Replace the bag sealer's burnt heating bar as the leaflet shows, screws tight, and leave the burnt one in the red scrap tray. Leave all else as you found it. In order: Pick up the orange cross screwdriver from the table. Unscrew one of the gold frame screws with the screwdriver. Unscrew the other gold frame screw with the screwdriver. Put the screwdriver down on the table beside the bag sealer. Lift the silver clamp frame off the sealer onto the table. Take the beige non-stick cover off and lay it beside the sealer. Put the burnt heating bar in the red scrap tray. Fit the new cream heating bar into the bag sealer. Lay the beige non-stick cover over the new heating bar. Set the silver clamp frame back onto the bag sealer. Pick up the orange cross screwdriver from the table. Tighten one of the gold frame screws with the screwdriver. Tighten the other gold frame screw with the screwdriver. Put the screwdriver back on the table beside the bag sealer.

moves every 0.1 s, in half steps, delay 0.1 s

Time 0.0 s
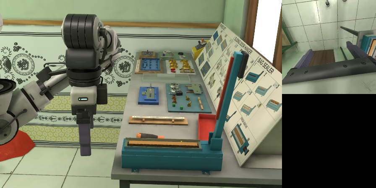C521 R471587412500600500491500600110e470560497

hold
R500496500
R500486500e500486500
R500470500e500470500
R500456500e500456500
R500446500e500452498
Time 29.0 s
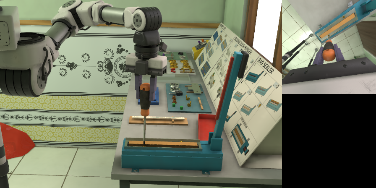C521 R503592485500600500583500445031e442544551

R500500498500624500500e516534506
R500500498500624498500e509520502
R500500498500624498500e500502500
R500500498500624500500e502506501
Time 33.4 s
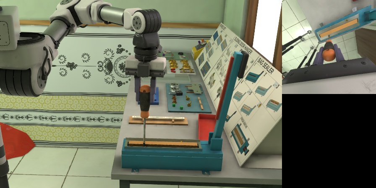C521 R503594486500600500600500492031e440540550

hold
R500506500500498500500
hold
R500500500
R500492500
R502488500500526500500
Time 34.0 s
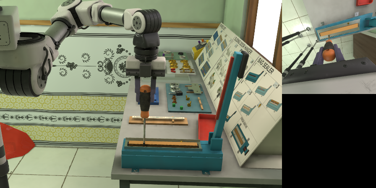C521 R503594486500600500600500495031e440540550

R502490500500572500500
R502496500500608500500e524556513
R501500498500622500500
R501500498500626500500e512526505
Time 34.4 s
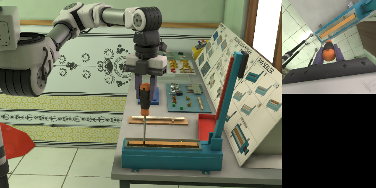C521 R503592486500600500584500445031e444549552

R500500498500626500500e506510500
R500500498500624498500e500496498
R500500498498624499500e501500498
R498500499500624500500e498496500
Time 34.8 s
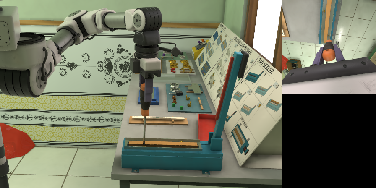C521 R503592485500600500511500401031e445549552

R498500499500624500500e498494499
R498500499500626500500e502502500
R498500500498626500500e500502500
R498498500498624500500e502508501
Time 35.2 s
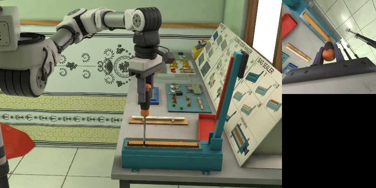C521 R503592485500600500431500428031e445550552

R498500500500624500500e496496501
R498500500500624498500e500500498
R498500500500626500500e496496501
R498498500500626500500e496496501
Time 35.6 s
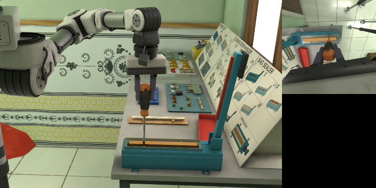C521 R503592485500600500400500506031e444550552

R500500502500624500500e500500500
R500500502500624500500e499504502
R500500502500624500500e500506502
R500500502500626500500e496496501
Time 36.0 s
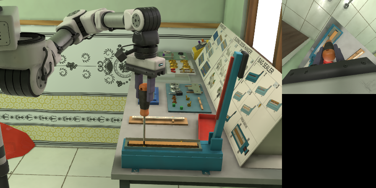C521 R503592485500600500441500581031e444550552

R500504502500626500500e502508501
R500508500500598500500
R500512500500552500500
R500510500500490500500
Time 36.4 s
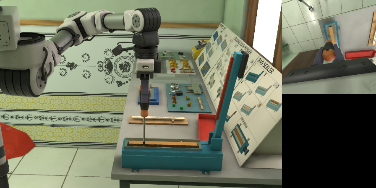C521 R503593485500600500512500599031e445553552

R500506500500430500500
R500504500502390500500e480448493
R500506500502374500500
R500506500500372500500e483460492
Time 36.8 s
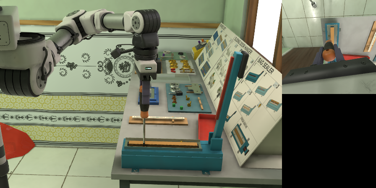C521 R503594485500600500464500593031e442545551

R500506500502372501500
R502506500500372502500e493478496
R502506500500372502500e495482495
R502506500502374501500e504498499
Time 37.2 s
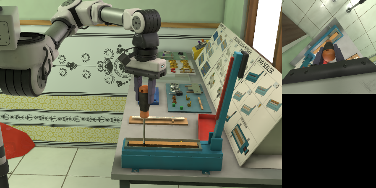C521 R503594485500600500405500531031e440540550

R502506500502374501500e502500501
R500506500502372500500e500500500
R500506502500372500500e500504500
R500506502500372500500e498500500
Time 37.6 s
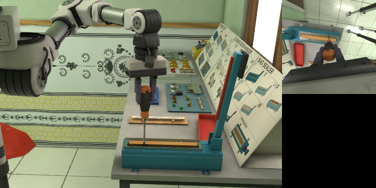C521 R503594485500600500415500447031e440540550

R502506501500372502500e502504501
R502506501500372502500e498496500
R500506502500372502500e500500500
R500506502500372500500e499504502
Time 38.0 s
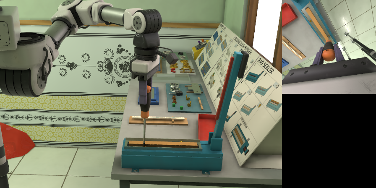C521 R503594485500600500486500401031e440539550

R500506502502374500500e500500500
R500506502500374500500e500506502
R500506502500372500500e496496499
R500506502500372500500e499504502
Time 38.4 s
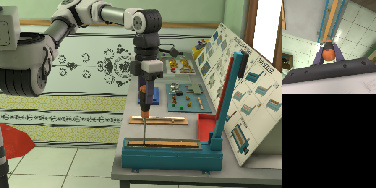C521 R503594485500600500567500426031e440539550

R499506502500372500500e496498499
R500506502500398500500e496498499
R500506502500444500500
hold
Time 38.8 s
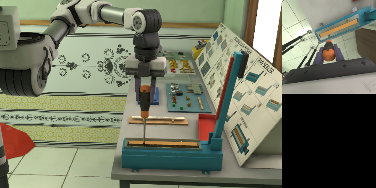C521 R503594486500600500600500492031e440538549

hold
hold
R500496500
R500488500502508500500
R500488500500548500500
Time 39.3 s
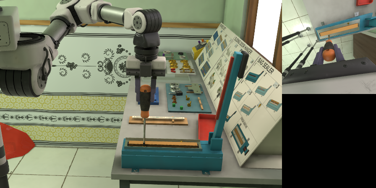C521 R503593486500600500600500495031e439538549

R501494498500592500500
R501500498500618500500e527562516
R501500498500624500500
R500500498500626500500e514534507
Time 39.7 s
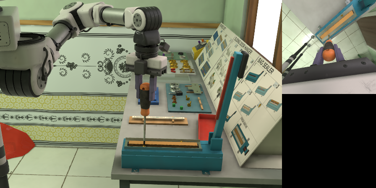C521 R503592485500600500577500436031e444548552

R500500498500624500500e507514502
R500500498500624500500e498496500
R500500498498624500500e498498500
R500500498498624500500e496496501
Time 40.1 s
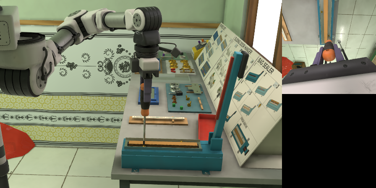C521 R503592485500600501501501400031e445549552

R500498498498626500500e502506501
R498500499500626498500e500502500
R498500500500624498500e494498501
R498500500500624500500e498498500
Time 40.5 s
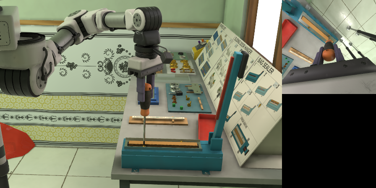C521 R503592485500600500423500436031e444549552

R498500500500626500500e498494499
R498500500500626500500e500502500
R499500502500624500500e496498501
R499498502500624500500e502510501
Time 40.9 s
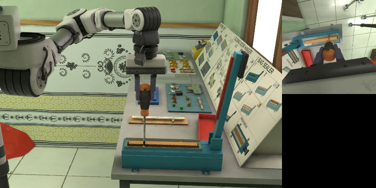C521 R503592485500600500402500518031e444550552

R500498502500624500500e500500500
R500500500500626500500e498498500
R500502502500626500500e498498500
R500502502500624500500e496496501
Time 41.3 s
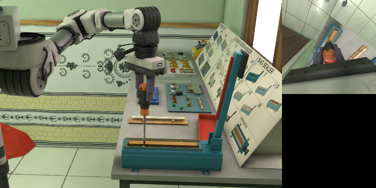C521 R503592485500600500451500587031e444550552

R500506502500616500500e499504502
R500510500500576500500
R500512500500524500500
R500508500500458500500
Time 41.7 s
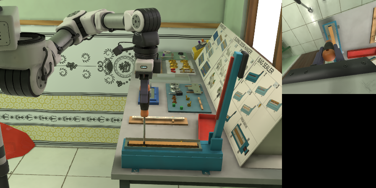C521 R503593485500600500514500599031e444551552

R498504500500406500500e482456492
R500506498500380500500e482454492
R500506498500374502500
R501506498500374502500
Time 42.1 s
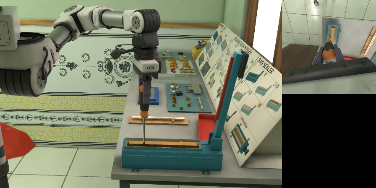C521 R502594485500600500454500589031e441543551

R500506500500372502500e494480493
R500506500500372502500e496494499
R502506500500372502500e502504501
R502506500500372502500e502500500
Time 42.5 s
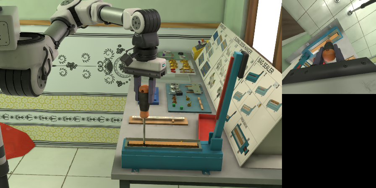C521 R503594485500600500402500521031e440539550

R502506500502372501500e502500501
R500506500500374500500e500506502
R500506502500374500500e498496499
R502506501500372500500e500502500
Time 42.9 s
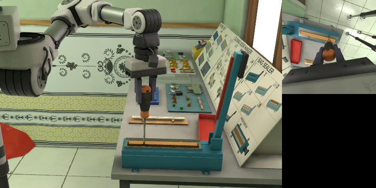C521 R503594485500600500421500439031e440539550

R502506501500372502500e505510503
R502506501500372502500e504506501
R500506502500372500500e502508501
R500506502500372500500e498500500
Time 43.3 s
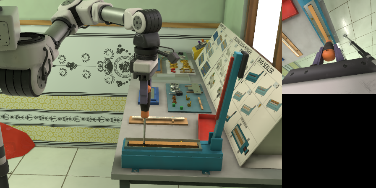C521 R503593485500600500497500400031e441540550

R500506502500374500500e499506502
R500506502500374502500e500500500
R500506502500374502500e498500500
R499506502500372500500e494496500
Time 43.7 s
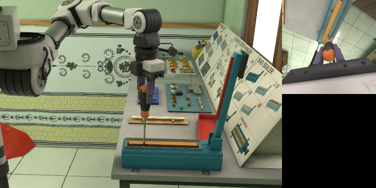C521 R503593485500600500575500434031e440539550

R499506502500380500500e495494497
R500506500500422500500e498498500
R500506500500466502500
hold
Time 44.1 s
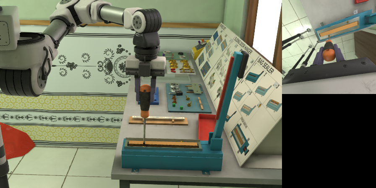C521 R503593486500600500600500494031e440538550

R500506500500498500500
hold
R500500500
R500492500
R500488500500526500500
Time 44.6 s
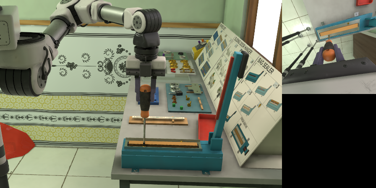C521 R503593486500600500600500495031e439538549

R502490500500572500500
R502496500500608500500e524554513
R502500500500622500500
R500500498500626498500e518542506
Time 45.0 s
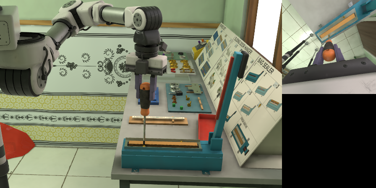C521 R503592486500600500584500445031e443547551

R500500498500626498500e507522504
R499500496500624500500e504506501
R500500498500624500500e506504499
R500500498500624500500e500492498
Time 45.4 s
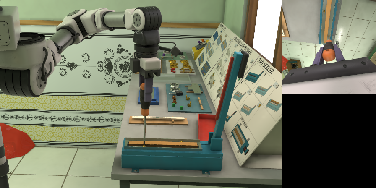C521 R503592485500600500511500401031e445549552

R498500499498624500500e500500500
R498500499500624500500e498496500
R500500498498626499500e498502500
R498500500500626500500e498498500
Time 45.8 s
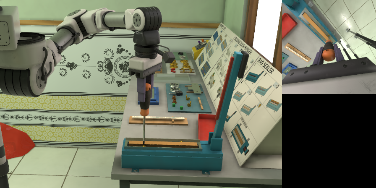C521 R503592485500600500431500427031e444549552

R498500500500624500500e500506502
R498498500500624500500e500504502
R498500500498626500500e496498501
R498500500500626500500e499504502
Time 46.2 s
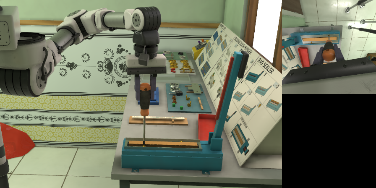C521 R503592485500600500400500506031e444549552

R499500502500624500500e496492499
R500498502500624500500e500500500
R500498502500624500500e496496501
R500502502500626498500e494498501
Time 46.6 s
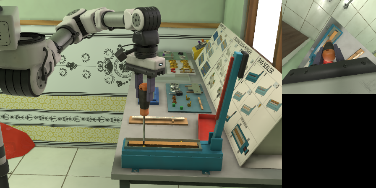C521 R502592485500600500441500581031e444550552

R500504502500626500500e497500503
R500508502500598500500
R500512500500552500500
R500512500500490500500
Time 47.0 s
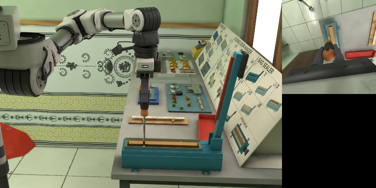C521 R503593486500600500512500599031e444552552

R500506500500428500500
R500504500500390500500e479448491
R500506498500376502500e483456492
R500506498502372501500
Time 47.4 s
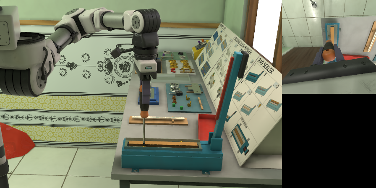C521 R502593485500600500464501593031e441544551

R500504498502372501500
R500506500500372502500e492476494
R500506500500372500500e500496498
R502506500500372502500e504504501
